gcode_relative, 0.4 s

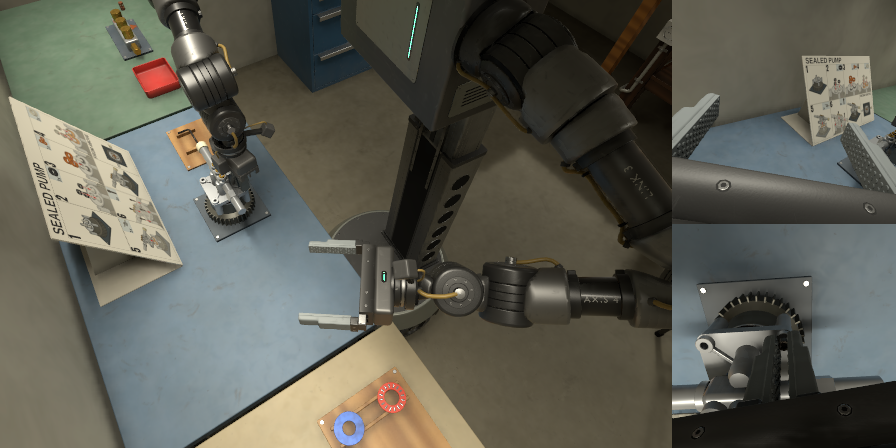R 458 -45 118, 0 0 -100, -24 97 0, 8. L 457 332 304, 84 -54 -7, -55 -84 -5, 110. Base. Camera 553 571 868, -26 -47 -84, -88 48 1

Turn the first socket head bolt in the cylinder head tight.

T1 G91 G1 X0.0 Y0.0 Z0.0 A0.0 B0.1 C2.5 S23.5
